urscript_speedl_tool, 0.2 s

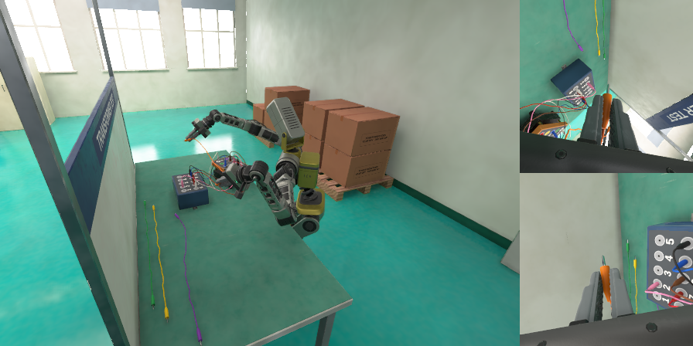R -410 523 1449, -75 59 -30, 48 80 36, 10. L -153 523 927, -75 49 44, -58 -81 -9, 10. Base. Camera 858, 1 46 89, 100 -2 0

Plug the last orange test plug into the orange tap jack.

speedl(in_tool([-0.002, -0.001, 0.002, 0.00, 0.00, 0.00]), a=5) # right
rq_move(255) # right
speedl(in_tool([-0.001, -0.002, -0.001, 0.00, 0.00, 0.00]), a=5) # left
rq_move(255) # left
set_base([-0.043, -0.001, -0.38])
